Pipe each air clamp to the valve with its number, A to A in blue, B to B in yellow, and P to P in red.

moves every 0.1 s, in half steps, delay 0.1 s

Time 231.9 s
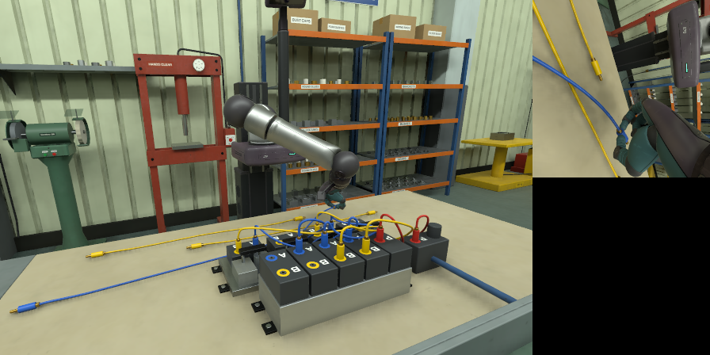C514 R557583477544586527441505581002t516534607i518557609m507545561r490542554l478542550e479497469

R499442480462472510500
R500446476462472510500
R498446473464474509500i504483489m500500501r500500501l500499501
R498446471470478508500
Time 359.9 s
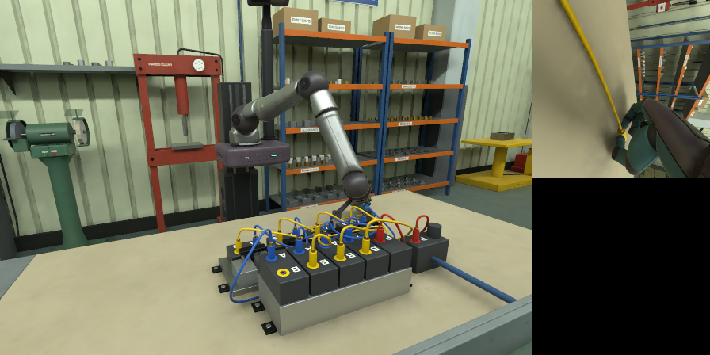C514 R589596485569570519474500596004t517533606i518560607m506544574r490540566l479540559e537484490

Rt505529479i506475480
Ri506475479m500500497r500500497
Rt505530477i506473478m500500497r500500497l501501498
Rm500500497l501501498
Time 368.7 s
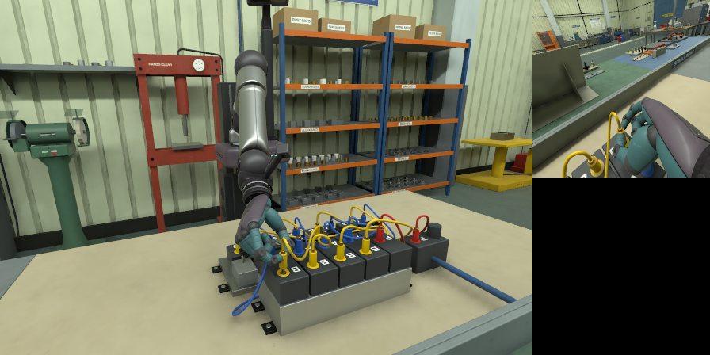C514 R505565359556570455441496420001t518536607i518560609m506545563r490543555l478542550e488472469

R499516504e507510495
R499518504e507512495
R499518504e505512495
R500516502e505512495
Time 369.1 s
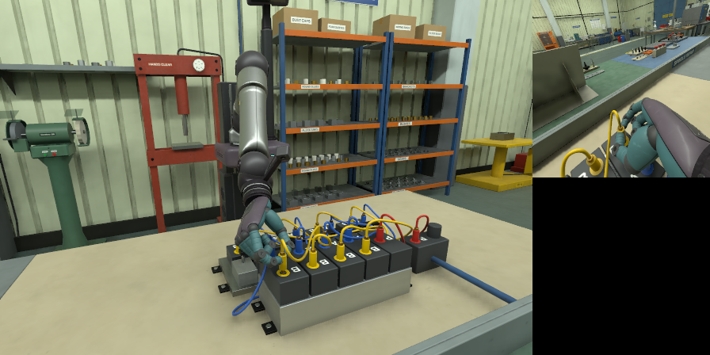C514 R505566359556570455441496420000t520538606i518561609m506545563r490543556l478542550e489473469

R499516504e505512495
R500516502e505512495
Re503510496
hold
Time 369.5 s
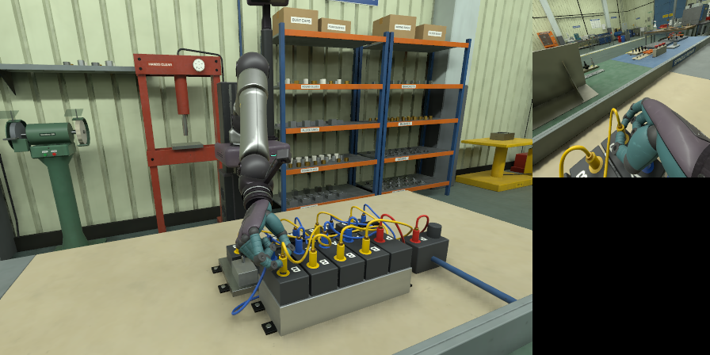C514 R505567359556570455441496420000t520539606i518562609m506545563r490543556l478542550e489473469

hold
Rt503528476
hold
Ri507468474l500500501
R497506504t502521484i506473481m500500503r500499502
R497500504t499506496i502488493m500499506r500499504l501498505
Rt498494500i500501498m500497509r500498508l501497506
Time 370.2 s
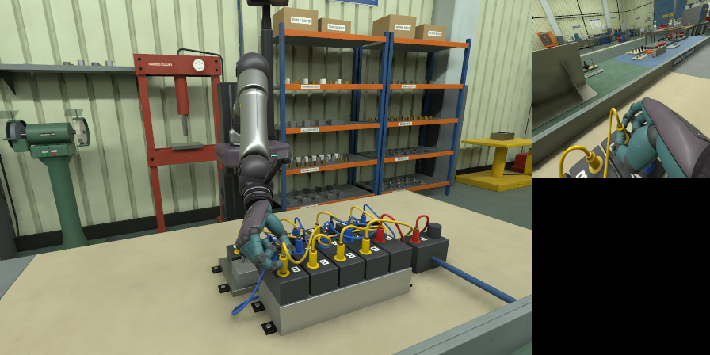C514 R505567359556570455441496420000t520538606i518561609m506544566r490542557l478541552e489473469

R497498504t497492501i499503499m500499508r500498505l501498507
R498492502t497492502i499504500r499499504
R498482498498500502500t499495501r499500504
R498472498491500507500t500499500m500501501r500500505l500500501
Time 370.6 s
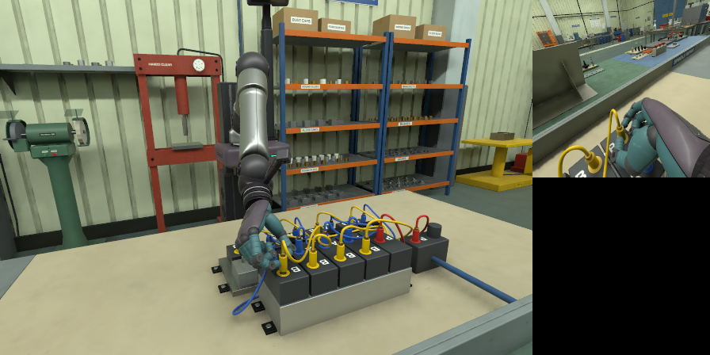C514 R505566359556570455441496420010t517529607i518564608m506543573r490541564l479539559e489472469

R500468498484500514500r500500505
R500474500484500512500t500501500m500500501r500499501
R502484500r500500499
hold
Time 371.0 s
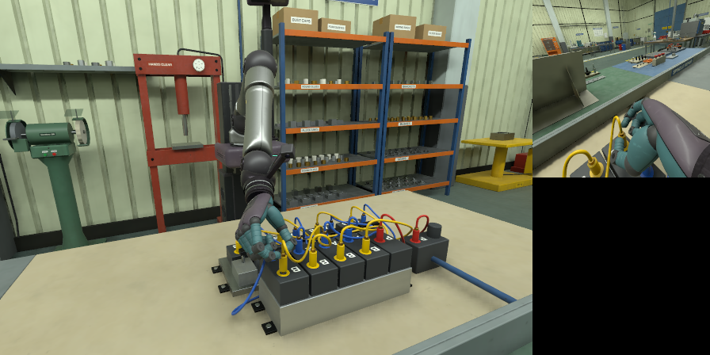C514 R505562358551570450441486420009t517530607i518564608m506543574r490540567l478539559e495472471

hold
hold
Rt500505500i500495500
hold
R498500502i500495500
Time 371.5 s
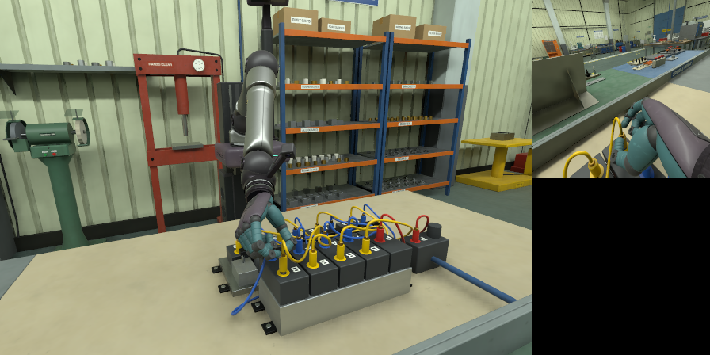C514 R505562358551570450441486420006t517532607i518562608m506543574r490540566l478539559e495472471

Ri500496500
hold
Rt500497499i500499499
Rt500503497i501494497m500500499r500500498l501500499
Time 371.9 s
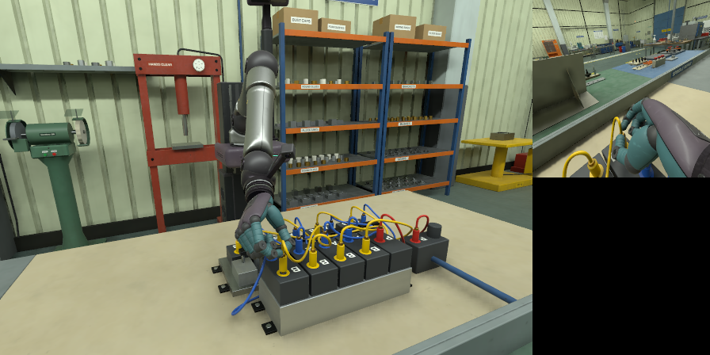C514 R505562358551570450441486420002t517534606i518558608m506543574r490540566l478539559e495472471

Rt501511494i502488493m500500497r500500497l501500497
Rt502517491i503484490r500500497
Rm500500497r500500497l501500497
Rt502512494i503488493m500500497r500500497
Rt501510495i502490494m500500497r500500497l501501498
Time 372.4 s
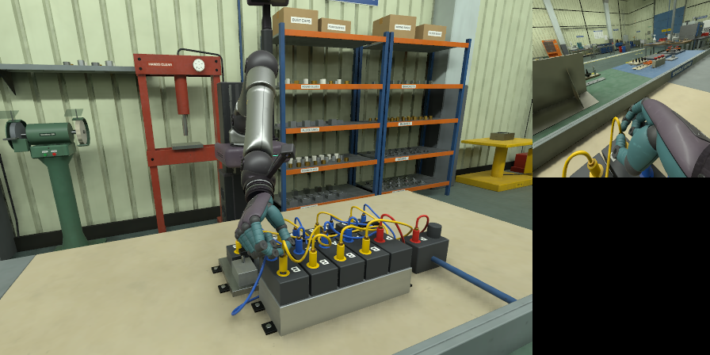C514 R505562358551570450441486420000t518536606i519556608m506543570r490540562l479539555e495472471

R500500502t501508496i502491495m500500497r500500497l500500498
R500504502t500507497i500493496m500500497l500500498
R500508502t500505498i497495497m500500497r500501497l500500498
R498516502t500503499i499495498m500500497l500501498
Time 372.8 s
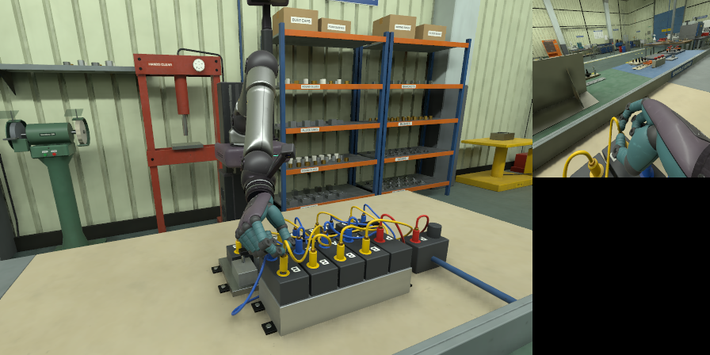C514 R505562358551569450441486420000t518536606i519556608m506543567r490540560l479539553e495472471

R500522502t500502499i501496498m500501498l500501499
R499528504m500501500r500501500l500501500
R501532504t498501500i500498499m500500502r500501501l500500502
R501538506m500500503r500500502
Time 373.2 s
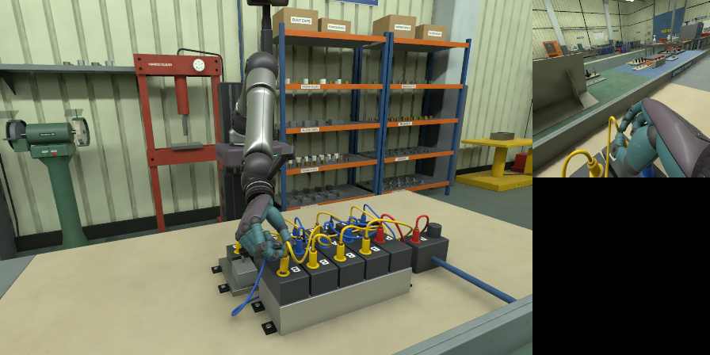C514 R505563358552569449441485421000t520536605i519555607m506544565r490541558l479541552e496473470

R499540506t498503500i501495499
Rt498505499i501493498m500501500r499500500
Rt499508498i502490496m500500498r499501498l500501499
Rt499509497i502489495m500500497l500501498
